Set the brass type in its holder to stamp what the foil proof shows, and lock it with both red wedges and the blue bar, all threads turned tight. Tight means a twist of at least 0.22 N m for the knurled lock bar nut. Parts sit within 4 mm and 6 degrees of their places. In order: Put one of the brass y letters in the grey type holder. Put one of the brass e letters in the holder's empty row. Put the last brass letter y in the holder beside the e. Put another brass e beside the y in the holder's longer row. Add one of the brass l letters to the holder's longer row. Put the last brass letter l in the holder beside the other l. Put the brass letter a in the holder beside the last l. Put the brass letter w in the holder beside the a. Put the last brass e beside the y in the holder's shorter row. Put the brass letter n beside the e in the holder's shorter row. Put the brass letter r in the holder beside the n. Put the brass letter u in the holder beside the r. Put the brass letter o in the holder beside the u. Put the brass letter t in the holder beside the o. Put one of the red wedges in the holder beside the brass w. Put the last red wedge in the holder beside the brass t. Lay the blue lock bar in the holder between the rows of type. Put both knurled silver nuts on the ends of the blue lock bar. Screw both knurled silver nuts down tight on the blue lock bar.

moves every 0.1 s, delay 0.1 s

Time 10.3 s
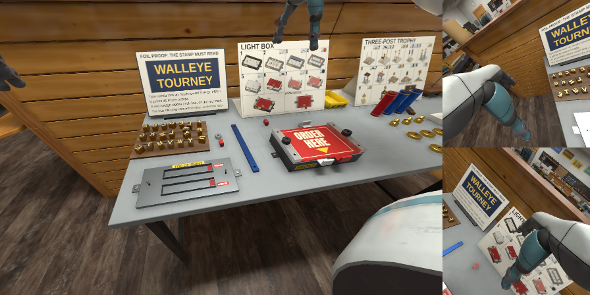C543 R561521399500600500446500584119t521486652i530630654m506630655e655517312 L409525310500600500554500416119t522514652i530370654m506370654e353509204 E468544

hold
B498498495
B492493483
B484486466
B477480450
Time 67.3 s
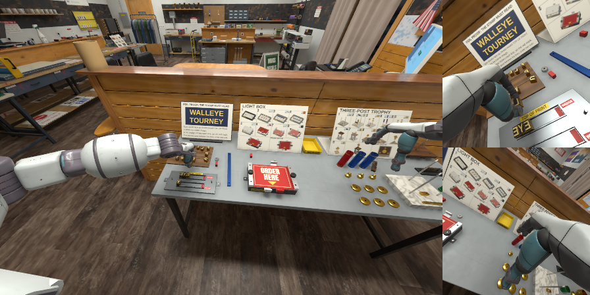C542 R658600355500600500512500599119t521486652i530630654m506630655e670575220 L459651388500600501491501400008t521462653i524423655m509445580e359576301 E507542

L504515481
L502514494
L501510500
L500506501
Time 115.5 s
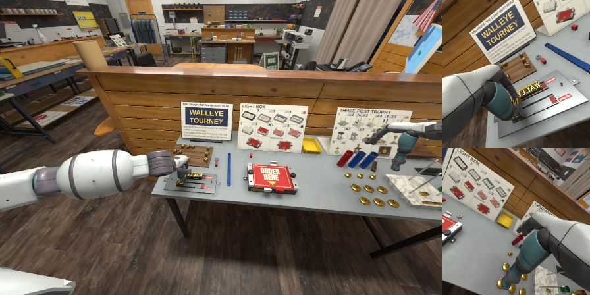C542 R658600355500600500512500599119t521486652i530630654m506630655e670575221 L455654368501600501500501400007t522460653i523421655m509444579e352577290 E507542

L500511500
L500507501
L500503500
hold
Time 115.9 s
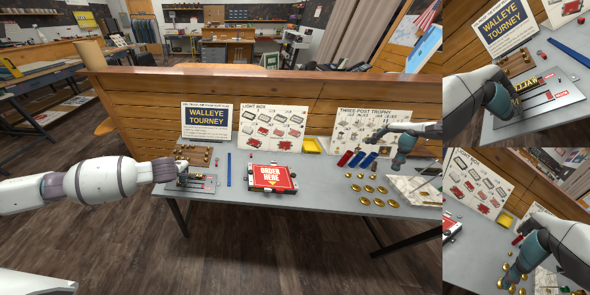C542 R658600355500600500512500599119t521486652i530630654m506630655e670575220 L455658366500600500504500400007t522460653i523421655m509444579e353580291 E507542

hold
hold
hold
L500501500
L501502499
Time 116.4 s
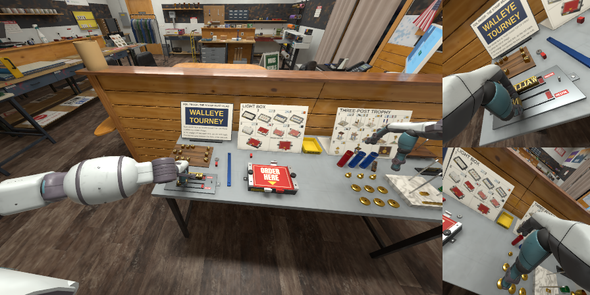C542 R658600355500600500512500599119t521486652i530630654m506630655e670575220 L455659366500600500504500400007t522460653i523421655m509444579e353580291 E507542

L501504499
L501504499
L500505500
L499505500
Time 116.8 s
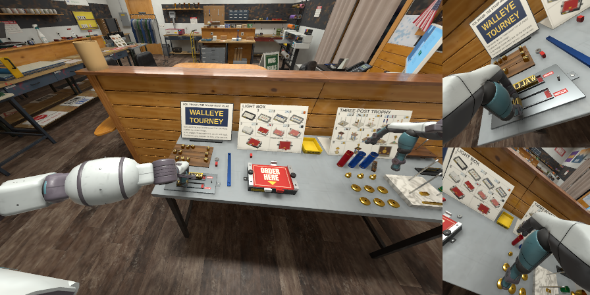C542 R658600355500600500512500599119t521486652i530630654m506630655e670575220 L456660365500600500504500400007t522460653i523421655m509444579e353581291 E507542

L499505500
L498503500
L498502500
L497501501
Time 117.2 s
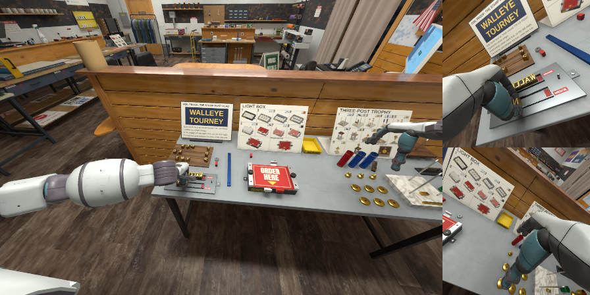C542 R658600355500600500512500599119t521486652i530630654m506630655e670575220 L455662365500600500504500400007t522460653i523421655m509444579e354582290 E507542

hold
Lt501487496
Lt500494498i501507498
Lt500501500i500499500
hold
Li500499500
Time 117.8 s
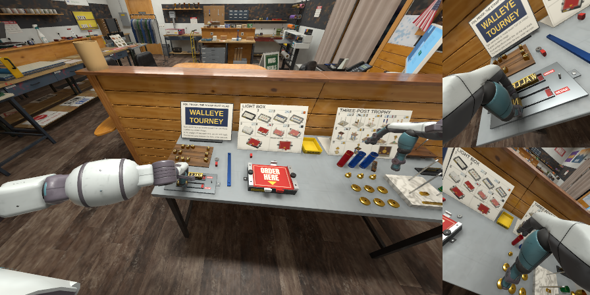C542 R658600355500600500512500599119t521486652i530630654m506630655e670575220 L455662366500600500504500400009t522462653i523421655m509444579e353582290 E507542

Lt500501500i500499500
Li500499500
Lt500504500i499496500
hold
Lt500503500i500498500m500501503
Li500501500m500501507
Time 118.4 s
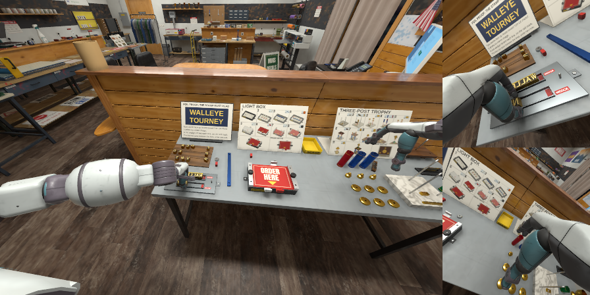C542 R658600355500600500512500599119t521486652i530630654m506630655e670575220 L455662366500600500504500400015t521466653i523416655m509444579e353582290 E507542

Lm500500507
Lm500500508
Lm499499505
hold
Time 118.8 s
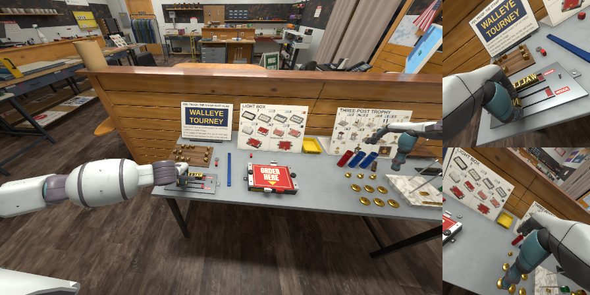C542 R658600355500600500512500599119t521486652i530630654m506630655e670575220 L455662366500600500504500400015t521466653i523417655m509445588e353582290 E507542

Lm500500503
L500497500m500500502
L500493500m500500502
L499487501m500500502
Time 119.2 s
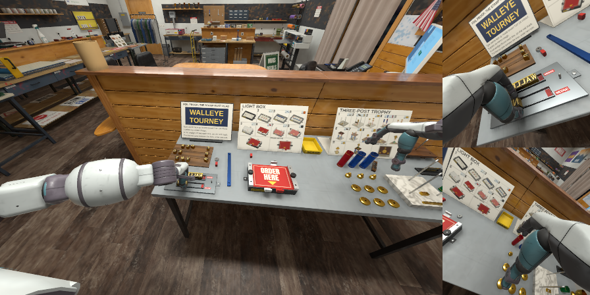C542 R658600355500600500512500599119t521486652i530630654m506630655e670575220 L455661366500600500504500400015t521466653i523417655m509445591e353581290 E507542

L499482504500499500500
L495481517500497500500m500501501
L490483536500493500500
L486488551500491500500
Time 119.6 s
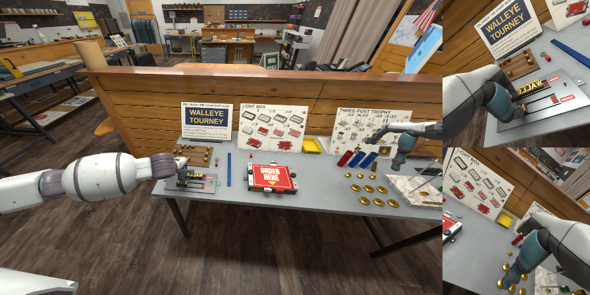C542 R658600355500600500512500599119t521486652i530630654m506630655e670575221 L453654370500600500507500400015t521466653i523417655m509445593e353579291 E507542

L485493557500490500500e515500521
L484498559500490501500e517501523
L485500558501489501500e520504523
L486504552501490501500e519507521
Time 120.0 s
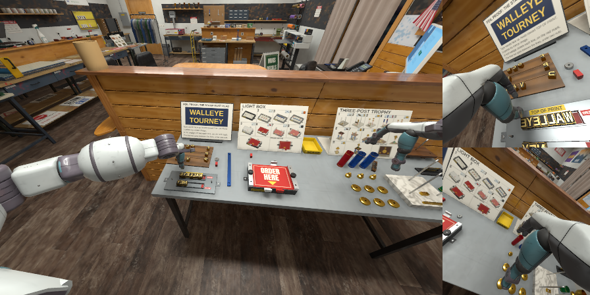C542 R658600355500600500512500599119t521486652i530630654m506630655e670575220 L447652393500600499521499402015t521466653i523417655m509446593e358579299 E507542

L488506543501492500500e517506517
L491509531501494500500
L494508521
L496509510501498501500
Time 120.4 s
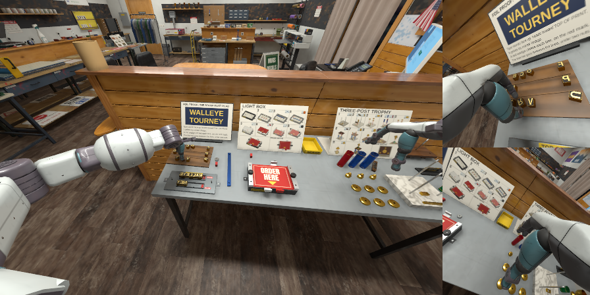C542 R658600355500600500512500599119t521486652i530630654m506630655e670575220 L442654409501600499531499405014t521466653i523417655m509446593e365582306 E507542

L499507503
hold
L500501500
hold
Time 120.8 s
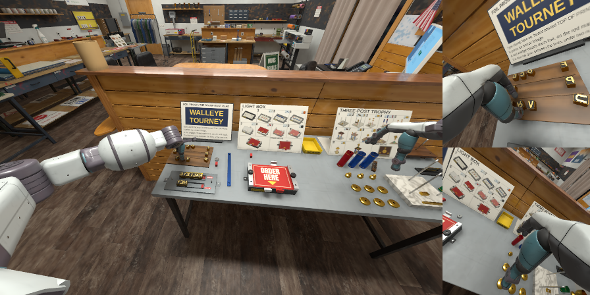C542 R658600355500600500512500599119t521486652i530630654m506630655e670575220 L442657411500600500532500405015t521466653i523417655m509446593e367583307 E507542

hold
hold
L500501500
L500503500
L500505500
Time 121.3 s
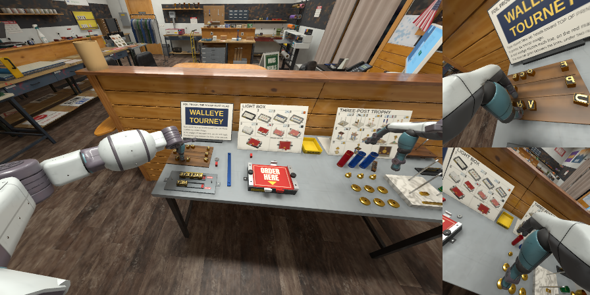C542 R658600355500600500512500599119t521486652i530630654m506630655e670575220 L442657411500600500532500405015t521466653i523417655m509446593e367583307 E507542

L500506500
L500506500
L500506500
L500506500
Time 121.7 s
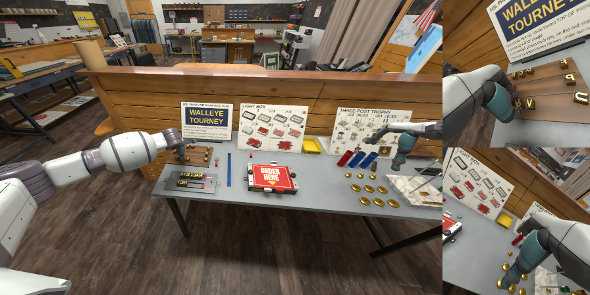C542 R658600355500600500512500599119t521486652i530630654m506630655e670575220 L442659411500600500532500405015t521466653i523417655m509446593e368584307 E507542

L500506500
L500506500
L500506500
hold
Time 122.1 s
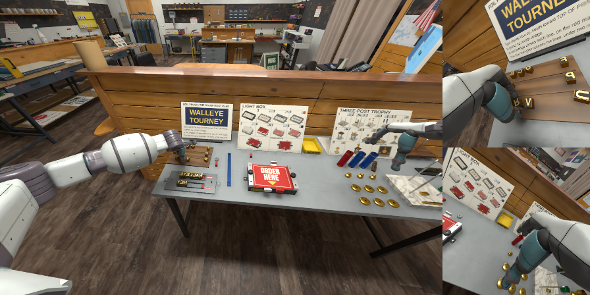C542 R658600355500600500512500599119t521486652i530630654m506630655e670575220 L442662411500600500532500405015t521466653i523417655m509446593e368585307 E507542

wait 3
Lt500499500i500501500
Lt500495500i501505500
hold
Lt500495500i501506500
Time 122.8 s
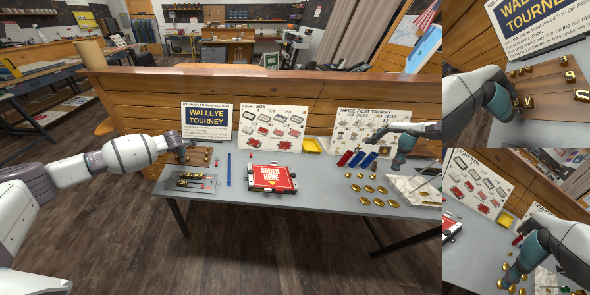C542 R658600355500600500512500599119t521486652i530630654m506630655e670575220 L442662411500600500532500405013t521465653i523419655m509446593e368586307 E507542

Lt500500499i500501500
Lt500495498i500506498m500500499
Lt501490497i501511497m500500496
Lt501485497i502514496
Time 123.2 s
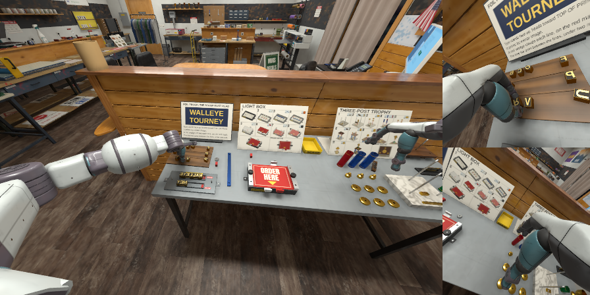C542 R658600355500600500512500599119t521486652i530630654m506630655e670575220 L442662411500600500532500405009t521463653i523422655m509446592e368586307 E507542

Lm500500496
L500496500m500500496
L500491500t502486496i502513496m500500496
L501483499500504500500m500500496
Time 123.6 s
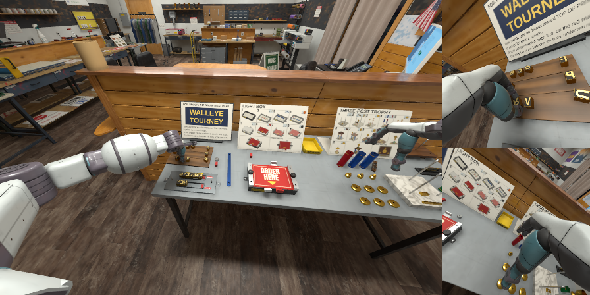C542 R658600355500600500512500599119t521486652i530630654m506630655e670575220 L442662411500600500532500405007t521461653i523423655m509446587e368586307 E507542

L502478495500510500500e489485496
L504480488500525500500t502487496m500500496e479479487
L506485481500540499500e473476480
L506491478499546499500m500500496e474477479
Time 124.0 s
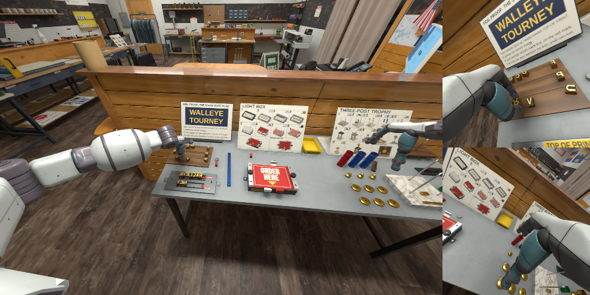C542 R658600355500600500512500599119t521486652i530630654m506630655e670575220 L443654408499600500509500400007t521461653i523422655m509445582e364581305 E507542

L506494480500544499500e480480484
L507495482500541498500m500499498e486478492
L507498483499538498500e491472499
L506497486499535498500e496471505
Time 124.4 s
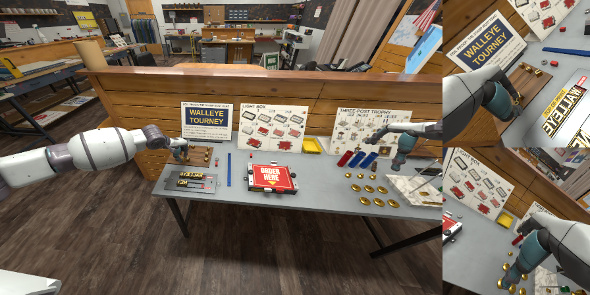C542 R658600355500600500512500599119t521486652i530630654m506630655e670575220 L446652400499600501450500413007t521461653i523423655m509445579e356572298 E507542

L505497487499532499500e500481505
L505499486499532499500e502495504
L506498485499533499500e504503505
L506499485499534499500e507507507
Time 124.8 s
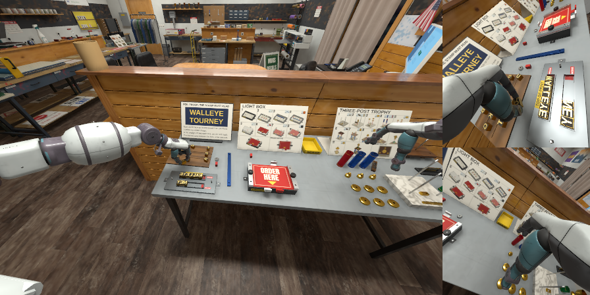C542 R658600356500600500512500599119t521486652i530630654m506630655e670575221 L448651394499600501416500445008t521461653i523423655m509445579e355564300 E507542

L507500484498536499500e510509510
L508499483499541499500e515510516
L509501479498548500500e521512521
L510501476499553500500e526511526
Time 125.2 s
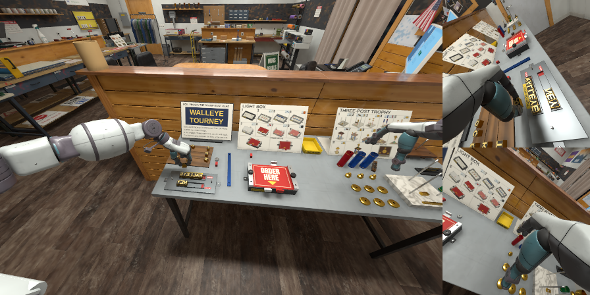C542 R658600355500600499512501599119t521486652i530630654m506630655e670575220 L451651387500600501400500496008t521461653i523423655m509445579e358567303 E507542

L511499476499555500500e531508530
L511502475498556501500e534506532
L511503475498556502500e536504532
L511504475499557502500e536503530
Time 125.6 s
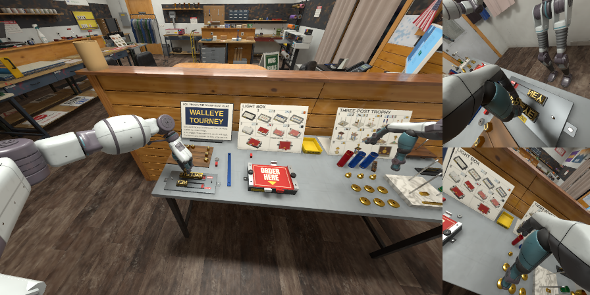C542 R658600355500600499512501599119t521486652i530630654m506630655e670575221 L455651377501600501426500567008t521461653i523423655m509445579e368571314 E507542

L510504475499556501500e534501527
L509507477498550502500e530501523
L507508481498541502500e525502518
L505511489499526502500e517504511
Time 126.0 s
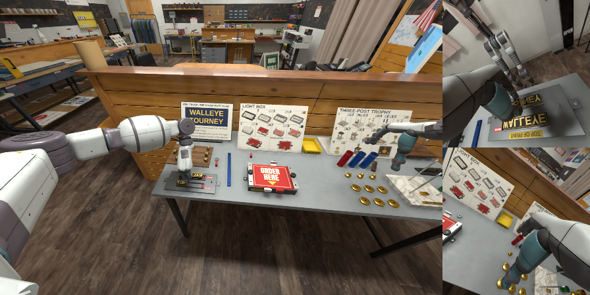C542 R658600355500600499512501599119t521486652i530630654m506630655e670575221 L459654367501600501489500599008t521461653i523423655m509445579e380571323 E507542

L503513495500512501500e511504506
L500512498
L500507499499501501500
L500503500
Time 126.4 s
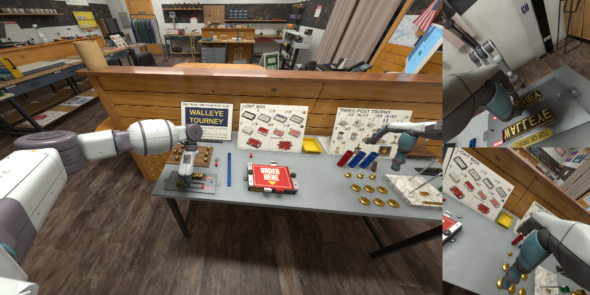C542 R658600355500600500512500599119t521486652i530630654m506630655e670575220 L460658365500600500506500600008t521461653i523423655m509445579e385573326 E507542

hold
hold
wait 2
L500500500
L501502499501501500500
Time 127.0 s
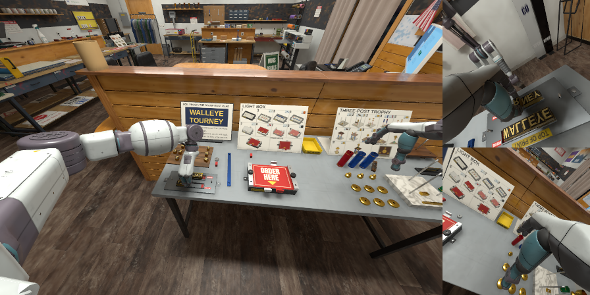C542 R658600355500600500512500599119t521486652i530630654m506630655e670575221 L460659365500600499507501600008t521461653i523423655m509445579e386573327 E507542

L502504499
L502505499
L501505500
L499505500
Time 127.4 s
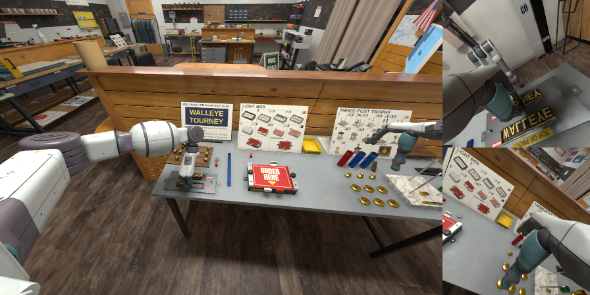C542 R658600355500600500512500599119t521486652i530630654m506630655e670575221 L461661365500600500508500600008t521461653i523423655m509445579e386574327 E507542

L498504500
L498503500
L498502500
L498501500
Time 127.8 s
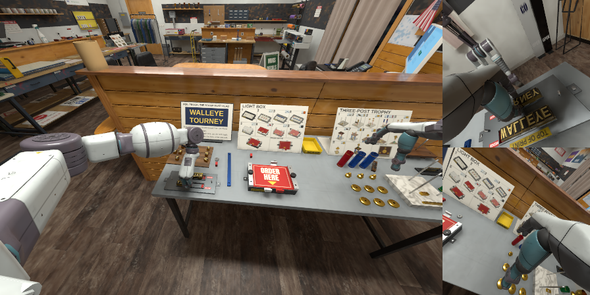C542 R658600355500600500512500599119t521486652i530630654m506630655e670575220 L460662365500600500507500600008t521461653i523423655m509445579e386575326 E507542

L498501500
hold
Lt501493498i501507498
Lt500499500i500501500
Lt500501500i500499500
hold
Lt500501500i500499500
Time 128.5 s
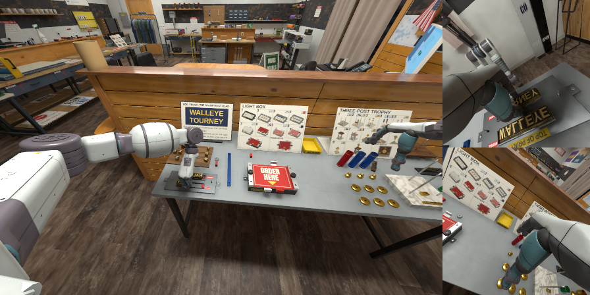C542 R658600355500600500512500599119t521486652i530630654m506630655e670575221 L459662365500600500508500600010t521463653i523421655m509445579e386575326 E507542

Li500499500
Lt500503500i499496500
hold
Lm500500501
Lt501501500m500501506
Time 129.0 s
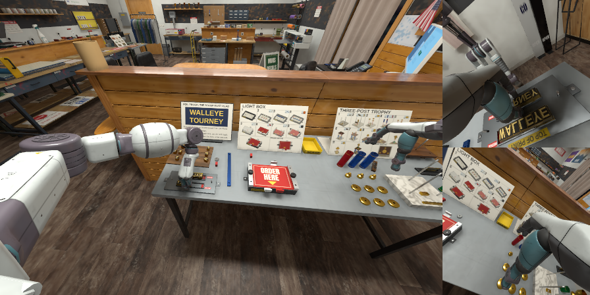C542 R658600355500600500512500599119t521486652i530630654m506630655e670575220 L459663365500600500508500600015t520466653i523417655m509445579e386575326 E507542

Lm500500507
Lm500501505
Lm500503505
Lm500502505
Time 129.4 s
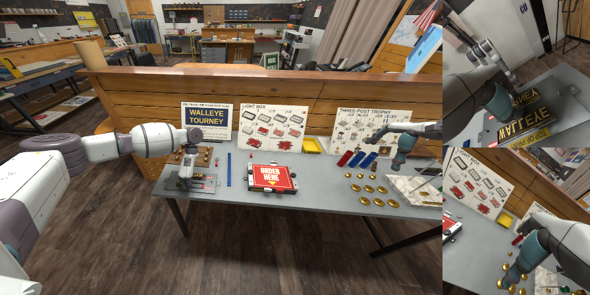C542 R658600355500600500512500599119t521486652i530630654m506630655e670575220 L459663365500600500508500600015t521466653i523417655m509446585e386575326 E507542

hold
L500498500m500500503
L500494500m500499502
L500488501m500499502
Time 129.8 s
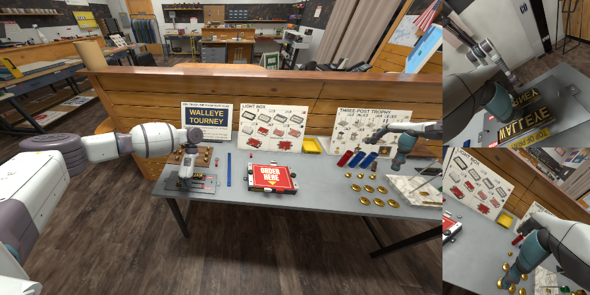C542 R658600355500600500512500599119t521486652i530630654m506630655e670575220 L460662365500600500508500600014t521466653i523417655m509448590e386575326 E507542

L501482503500498500500
L506480513500490500500m500499502
L514482531499477500500e509495508
L520487546499466500500e517498511
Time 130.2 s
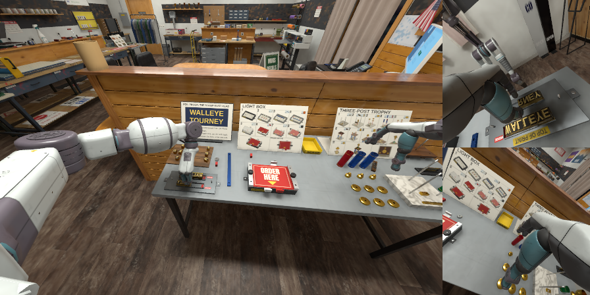C542 R658600356500600500512500599119t521486652i530630654m506630655e670575221 L461655369500600500498500600015t521466653i523417655m509446592e385573327 E507542

L523492554500460500500e519502511
L525496556501457500500e519505509
L524501556501457499500e519507508
L522504552501460499500e517507507
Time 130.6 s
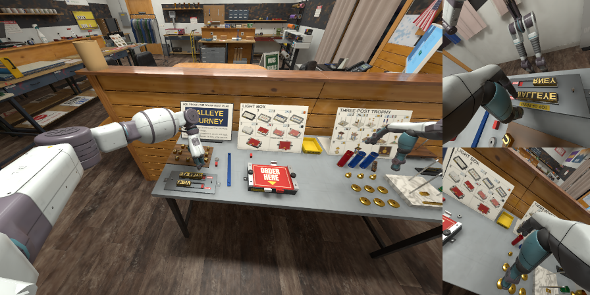C542 R658600355500600499512501599119t521486652i530630654m506630655e670575220 L470652390499600499445501583015t521466653i523417655m509446593e393573331 E507542

L519506544502466499500e513506505
L515509533502474500500e509506503
L509509522502483500500
L505509513502490499500
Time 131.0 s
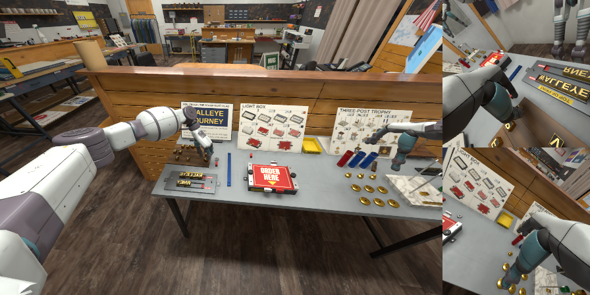C542 R658600355500600500512500599119t521486652i530630654m506630655e670575220 L478654407499600498415500552015t521466653i523417655m509446593e401575334 E507542

L502508506
hold
L500502500501500500500
hold
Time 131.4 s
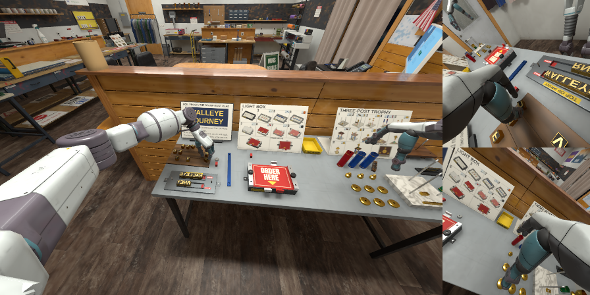C542 R658600355500600500512500599119t521486652i530630654m506630655e670575220 L478657409500600500412500547015t521466653i523417655m509446593e402577334 E507542

hold
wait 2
L500501500
L500503499
L500505499
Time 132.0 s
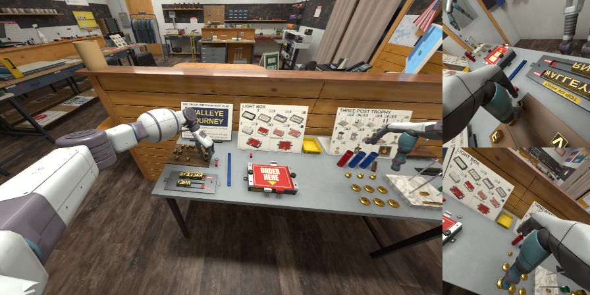C542 R658600355500600500512500599119t521486652i530630654m506630655e670575220 L478657409500600500412500547015t521466653i523417655m509446593e402577334 E507542

L500506499
L500506500
L500506500
L500506500
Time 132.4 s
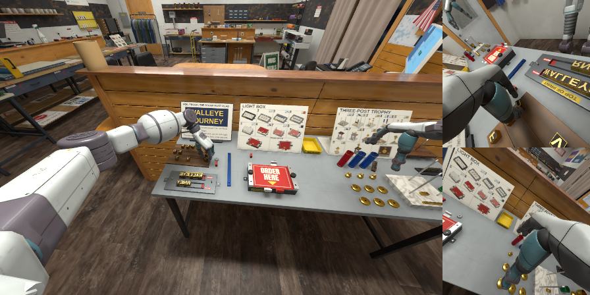C542 R658600355500600500512500599119t521486652i530630654m506630655e670575220 L478659409500600500412500547015t521466653i523417655m509446593e402579334 E507542

L500506500
L500506500
L499505500
L499504500
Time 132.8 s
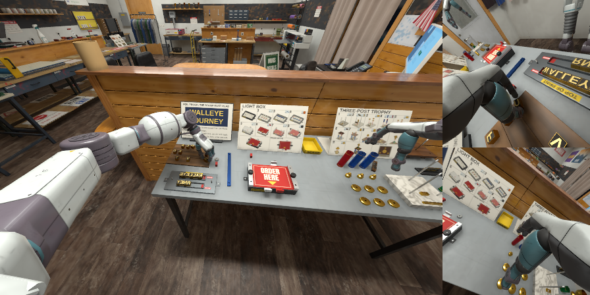C542 R658600355500600500512500599119t521486652i530630654m506630655e670575220 L478662409500600500412500547015t521466653i523417655m509446593e403580334 E507542

hold
hold
hold
Lt500497500i501504500
Lt500495500i501506500
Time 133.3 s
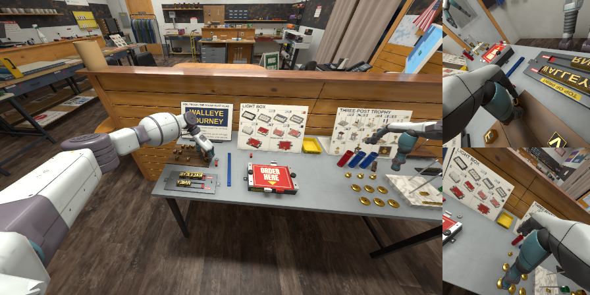C542 R658600355500600500512500599119t521486652i530630654m506630655e670575220 L478663409500600500412500547015t521466653i523417655m509446593e403580334 E507542

Li501506500
Lt500496500i501506500
Lt500499500i500503499
Lt501494498i501508497m500500497
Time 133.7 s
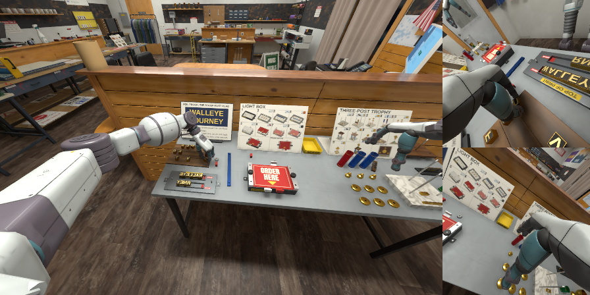C542 R658600355500600500512500599119t521486652i530630654m506630655e670575220 L478663409500600500412500547009t521463653i524421656m509446593e403580334 E507542

Lt501488497i502513496m500501496
Lt501486496i502514496
L500497500m500500496
L500493500m500500496
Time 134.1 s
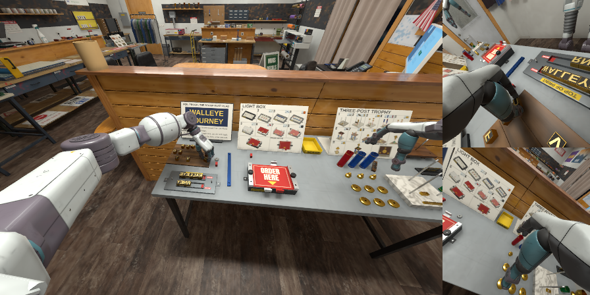C542 R658600355500600500512500599119t521486652i530630654m506630655e670575220 L478663409500600500412500547007t521462653i524423655m509447589e403580334 E507542

L500487500t502486496m500500496
L500481499500498500500m500500496e492488500
L498479492500489500500
L493480479500473500500m500500496
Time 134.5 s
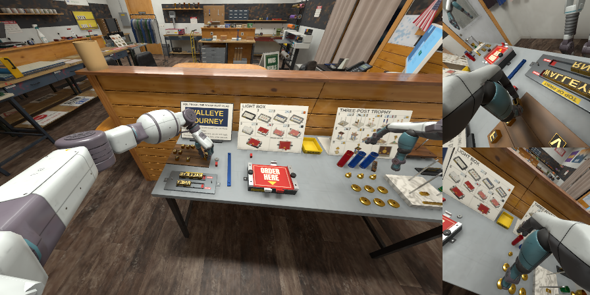C542 R658600355500600500512500599119t521486652i530630654m506630655e670575220 L478657408500600500411500545007t521462653i523423655m509446584e401578333 E507542

L488487468500461500500e431488462
L488490466500459499500m500499497e434481462
L490492469500461498500e446476466
L492498471500465499500
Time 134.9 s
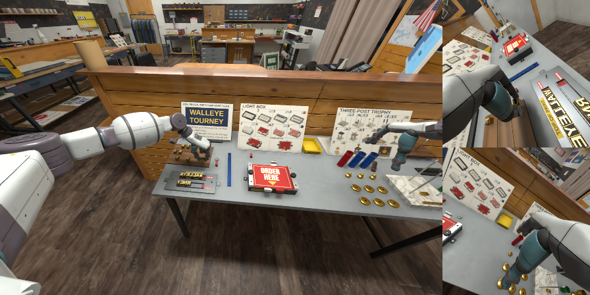C542 R658599355500600500512500599119t521486652i530630654m506630655e670575221 L475651397499600500400499495007t521462653i523423655m509446581e379571322 E507542

L494499475500468499500m500499498
L494499477500471499500
L493499477500472499500e477505474
L493499476500472499500e479521470
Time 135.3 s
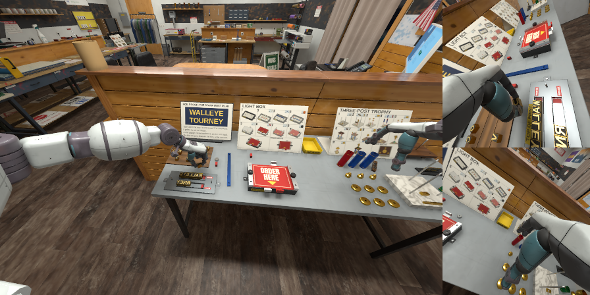C542 R658600355500600500512500599119t521486652i530630654m506630655e670575220 L471651387499600500412499453008t521462653i523423655m509445579e364564311 E507542

L493502476500471499500e483527470
L493502477501470500500
L493502476501467501500
L493504473500465501500
